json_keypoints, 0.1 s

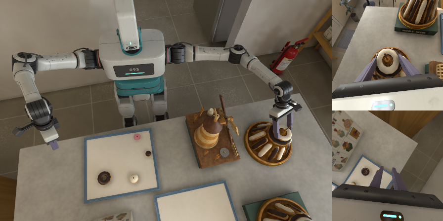R 503 -365 315, 13 -22 -97, -87 -50 0, 32. L 505 739 192, 51 26 -82, 44 -90 0, 80. Base. Camera 833 80 1204, -45 6 -89, 10 99 2
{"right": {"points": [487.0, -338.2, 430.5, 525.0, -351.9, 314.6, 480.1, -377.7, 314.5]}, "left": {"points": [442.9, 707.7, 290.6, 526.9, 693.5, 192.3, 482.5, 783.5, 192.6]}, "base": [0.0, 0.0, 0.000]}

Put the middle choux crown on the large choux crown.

{"right": {"points": [487.7, -337.4, 430.2, 525.8, -351.2, 314.3, 480.9, -377.1, 314.2]}, "left": {"points": [443.3, 708.5, 283.2, 526.2, 696.2, 185.1, 484.2, 781.4, 184.9]}, "base": [0.1, 0.0, 0.000]}
